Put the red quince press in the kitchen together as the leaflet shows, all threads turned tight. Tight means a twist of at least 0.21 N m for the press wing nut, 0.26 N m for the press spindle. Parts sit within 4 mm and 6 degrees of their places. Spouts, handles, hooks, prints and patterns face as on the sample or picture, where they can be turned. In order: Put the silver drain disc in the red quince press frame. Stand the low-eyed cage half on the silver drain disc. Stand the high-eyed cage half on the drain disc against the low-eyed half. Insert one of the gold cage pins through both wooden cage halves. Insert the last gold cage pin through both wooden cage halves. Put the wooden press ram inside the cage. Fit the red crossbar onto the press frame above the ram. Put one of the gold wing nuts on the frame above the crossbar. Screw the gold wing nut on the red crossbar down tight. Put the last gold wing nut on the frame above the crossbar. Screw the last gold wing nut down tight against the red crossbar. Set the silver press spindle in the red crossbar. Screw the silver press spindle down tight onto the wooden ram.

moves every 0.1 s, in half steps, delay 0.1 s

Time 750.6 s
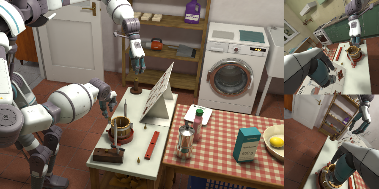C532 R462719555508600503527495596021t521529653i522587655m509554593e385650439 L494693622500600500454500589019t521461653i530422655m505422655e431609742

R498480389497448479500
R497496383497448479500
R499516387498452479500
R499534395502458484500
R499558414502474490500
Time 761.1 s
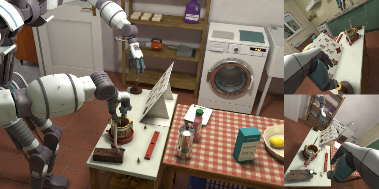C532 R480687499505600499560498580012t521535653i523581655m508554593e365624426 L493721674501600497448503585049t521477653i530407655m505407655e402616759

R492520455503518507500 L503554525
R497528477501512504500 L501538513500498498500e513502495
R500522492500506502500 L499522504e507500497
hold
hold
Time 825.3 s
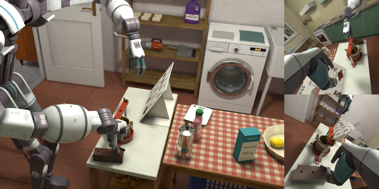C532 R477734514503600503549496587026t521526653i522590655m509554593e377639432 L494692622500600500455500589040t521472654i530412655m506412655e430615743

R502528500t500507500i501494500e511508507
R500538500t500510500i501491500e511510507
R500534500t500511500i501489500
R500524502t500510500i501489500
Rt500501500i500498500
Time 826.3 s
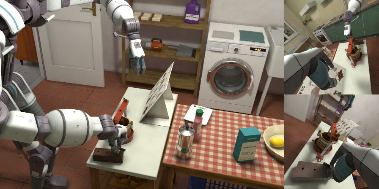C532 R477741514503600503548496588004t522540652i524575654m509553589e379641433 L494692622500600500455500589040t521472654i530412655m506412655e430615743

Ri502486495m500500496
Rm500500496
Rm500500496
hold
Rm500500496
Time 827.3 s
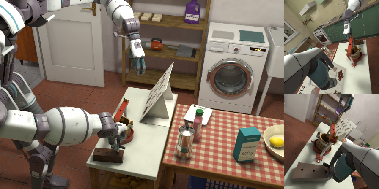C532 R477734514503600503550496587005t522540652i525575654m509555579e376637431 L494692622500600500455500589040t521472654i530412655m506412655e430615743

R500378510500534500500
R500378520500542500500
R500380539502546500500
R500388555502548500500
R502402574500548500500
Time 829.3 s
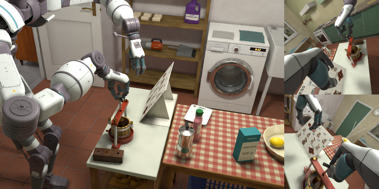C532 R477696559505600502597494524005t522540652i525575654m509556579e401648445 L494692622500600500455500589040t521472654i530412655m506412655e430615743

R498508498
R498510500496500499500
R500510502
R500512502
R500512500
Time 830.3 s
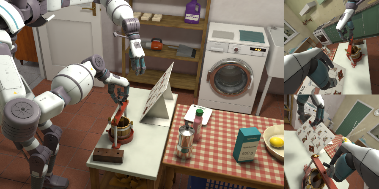C532 R477702558506600499597494524005t522540653i525575654m509556578e400651446 L494692622500600500455500589040t521472654i530412655m506412655e430615743

R500510500e500498500
R500510500e500502500
R498514500e498506500
R500510500
R500510500
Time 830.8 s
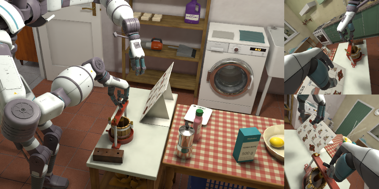C532 R477705558506600499597494524005t522540653i525575654m509556578e400651446 L494692622500600500455500589040t521472654i530412655m506412655e430615743

R500512500
R500512500
R500510500
R500510500
R500510500
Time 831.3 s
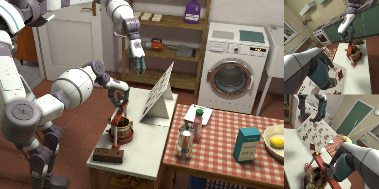C532 R477708558506600499597494524005t522540653i525575654m509556578e399653446 L494692622500600500455500589040t521472654i530412655m506412655e430615743

R500498500
R500498500
hold
hold
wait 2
R500500500t502511497i501490497
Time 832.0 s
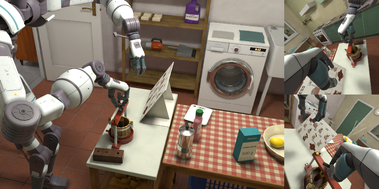C532 R477708558506600499597494524006t522539653i524576654m509556578e399653447 L494692622500600500455500589040t521472654i530412655m506412655e430615743

Rt501503499i500497499
Rt500499500i500501500
hold
Rt500499500i500501500
Rt500499500
Rt501497500i500503500
Rt500492500i499508500m500499505
Rt500489500i498512500m500498509
Rt499487500i497513500m500498509
Rt499488500i498512500m500500508
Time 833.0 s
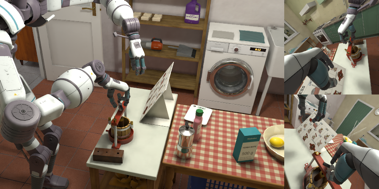C532 R477708558506600499597494524023t522528653i522589654m509553586e399653447 L494692622500600500455500589040t521472654i530412655m506412655e430615743

Rt500489500i499510500m500501506
hold
Rm500500503
hold
Ri500501500
hold
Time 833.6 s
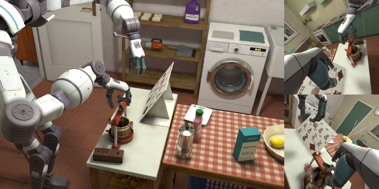C532 R477708558506600499597494524039t522517653i521599654m509554593e399653447 L494692622500600500455500589040t521472654i530412655m506412655e430615743

hold
R496496481500500508500
R489492459501500515500
R470492442499500512500
R445498445
R426502475e444484465
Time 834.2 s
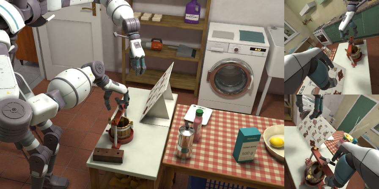C532 R471707548499600499597502524040t522517653i521601654m509554593e391647440 L494693622500600500455500589040t521472654i530412655m506412655e430615743

R419502513e470500487
R441502554i500498500e516526518
R478502581e556544543
R525504579e578542556
R563502559e575528551
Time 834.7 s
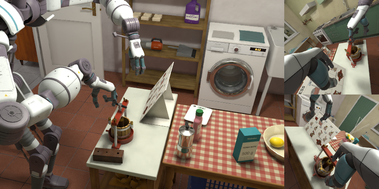C532 R461707561499600499597501524039t522516653i521598654m509554593e396653445 L494692622500600500455500589040t521472654i530412655m506412655e430615743

R581502514e547502527
R576502472e511484498
R548500433e469468466
R509502416i500502501e438464447
R461502426e424468446
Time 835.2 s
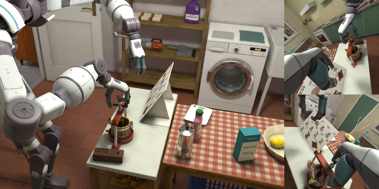C532 R475708553498600499597502524040t522517653i521599655m509554593e397649444 L494692622500600500455500589040t521472654i530412655m506412655e430615743

R428502453e426478455
R420502503i500499500e457500480
R431502544e499522506
R467502575i500498499e545542537
R510504584e574546555
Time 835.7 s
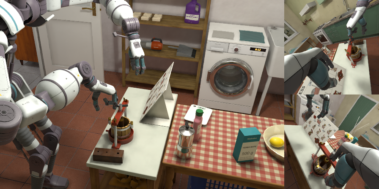C532 R459708555499600499597501524040t522517653i521600655m509554593e390651441 L494692622500600500455500589040t521472654i530412655m506412655e430615742

R553504565e576532556
R579502532e559512540
R578502482e521490507
R560502444e483474476
R518500418e447464453
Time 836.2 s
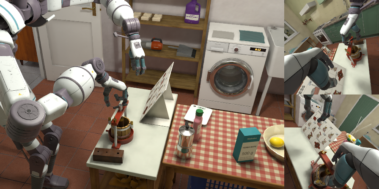C532 R475709559498600499597502524039t522517653i522598654m509554593e401652447 L494693622500600500455500589040t521472654i530412655m506412655e430615743

R475500419i500502500e426464445
R436502447e425476450
R419500486e443490469
R425502532e486514499
R452502567i500498501e529536527
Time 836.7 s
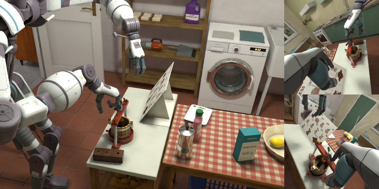C532 R461709550499600499597501524040t522517653i521601654m509554593e387648439 L494692622500600500455500589040t521472654i530412655m506412655e430615742

R498504582e565546549
R541502575e579540559
R571502540e564518543
R582504500e535496518
R566502453i500501499e493476484
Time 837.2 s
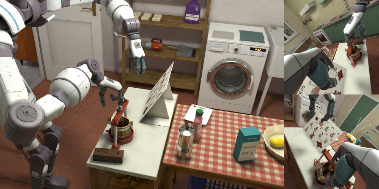C532 R471710563498600499597502524039t522517653i521598655m509554593e402655449 L494693622500600500455500589040t521472654i530412655m506412655e430615743

R533500423e458466460
R488500417i500501499e432464446
R449500433i500501500e424468446
R422504474e438486464
R418502517e470508489
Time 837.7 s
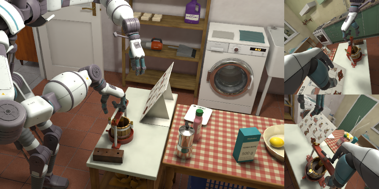C532 R466711547499600499597501524040t522517653i521601654m509554593e387648438 L494692622500600500455500589040t521472654i530412655m506412655e430615742

R446500560500500500500e518532520
R482504582e556548545
R530504578i500499500e575542558
R564502555i500499500e573526551
R580502510e543500526
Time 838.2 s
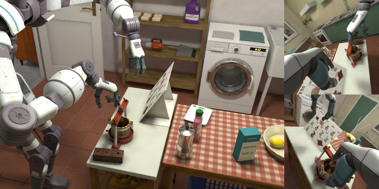C532 R466711564499600499597501524039t522517653i521598654m509554593e399656448 L494692622500600500455500589040t521472654i530412655m506412655e430615743

R575504468e509484496
R544498430e469466466
R503502415e440464450
R458502429i500501500e427468449
R429502460
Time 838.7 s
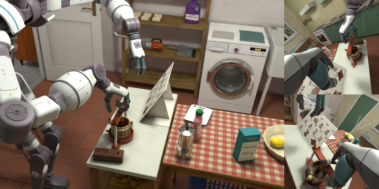C532 R472712549499600499597502524040t522517653i521600655m509554593e391649441 L494692622500600500455500589040t521472654i530412655m506412655e430615743

R429502498
R447500525i500499500
R467502536
R484500533
R492500525i500499500
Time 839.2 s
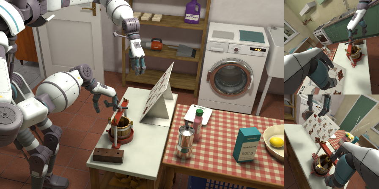C532 R460712553499600499597501524040t522517653i521600655m509554593e388652440 L494692622500600500455500589040t521472654i530412655m506412655e430615743

R496500520
hold
hold
hold
R505500513
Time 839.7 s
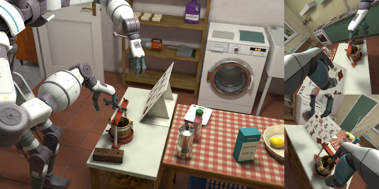C532 R459712556499600499597501524039t522517653i521599655m509554593e390654442 L494692622500600500455500589040t521472654i530412655m506412655e430615743

R512500527e531510519
R517500533
R521502527
R516502520i500504501
Ri500507501
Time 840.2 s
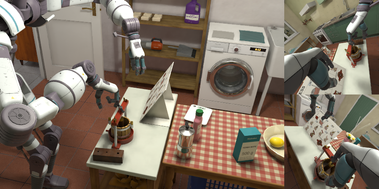C532 R463712561499600499597501523035t522517653i522591654m509554593e396656447 L494692622500600500455500589040t521472654i530412655m506412655e430615742

Ri500511501
Ri500513500
Ri500515500
Ri500516500
R510502508i500518500
R513502513500496502500i500519500
R513502513i500521500
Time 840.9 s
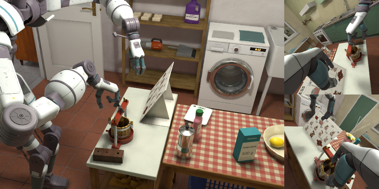C532 R463712562499600499597502523035t522517653i522590654m509554593e397657447 L494692622500600500455500589040t521472654i530412655m506412655e430615742

Ri500524500
Ri500526500
Ri500528500
Ri500529499
R510500510i500531499
R502498509502494500500i500532498
R496490507i500533498
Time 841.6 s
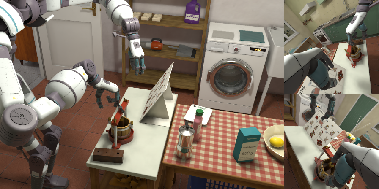C532 R462712561498600499597502523037t522517653i521594655m509554593e396657447 L494692622500600500455500589040t521472654i530412655m506412655e430615743

R498472508i501532497
R507462508i501529497
R512466509i501526497
Ri500509499
R502500498500498500500i499481502
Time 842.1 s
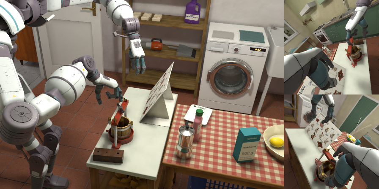C532 R462706563498600500597502525052t522517653i522625652m509554593e398655447 L494693623500600500454500589040t521472654i530412655m506412655e430615743

Ri499476503
Ri500481501
hold
hold
R500500502i500499500
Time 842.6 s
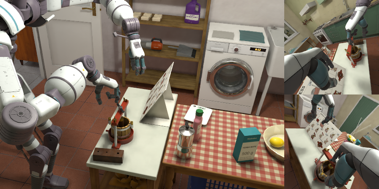C532 R462706562498600500597502526040t522517653i521600654m509554593e397654446 L494692622500600500455500589040t521472654i530412655m506412655e430615743

R500500502
hold
hold
R500474500e507482495
R498446498e512470492
R494424482e502456482
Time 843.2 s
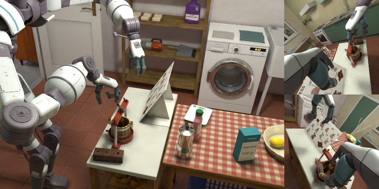C532 R462702562499600500597501526040t522517653i521600654m509554593e399651446 L494692622500600500455500589040t521472654i530412655m506412655e430615743

R484420464e483448467
R473422439e450436450
R466436423e423434442
R475462439e434452457
R490486473
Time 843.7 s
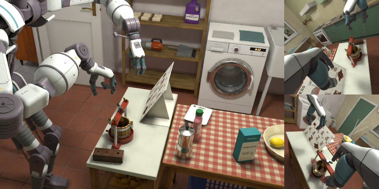C532 R456684549499600500597501526040t522517653i521600654m509554593e386637434 L494692622500600500455500589040t521472654i530412655m506412655e430615743

hold
R503502503
hold
hold
hold
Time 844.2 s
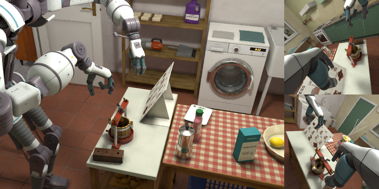C532 R456683548498600500597502526040t522517653i521600654m509554593e385636434 L494693622500600500455500589040t521472654i530412655m506412655e430615743

hold
hold
hold
R500500498
hold
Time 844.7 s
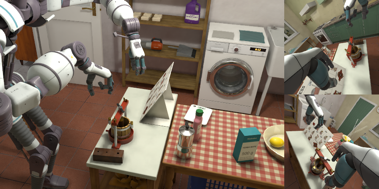C532 R455683548498600500597502526040t522517653i521600654m509554593e385636434 L494692622500600500455500589040t521472654i530412655m506412655e430615743

hold
hold
hold
hold
hold
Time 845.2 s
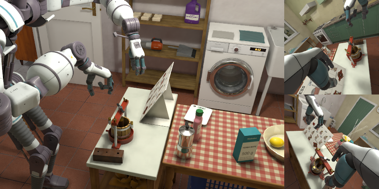C532 R455683547498600500597502526040t522517653i521600654m509554593e385636434 L494692622500600500455500589040t521472654i530412655m506412655e430615743

hold
hold
hold
hold
hold
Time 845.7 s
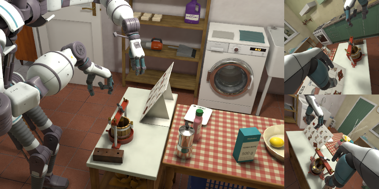C532 R455683547498600500597502526040t522517653i521600654m509554593e385636434 L494692622500600500455500589040t521472654i530412655m506412655e430615743

done
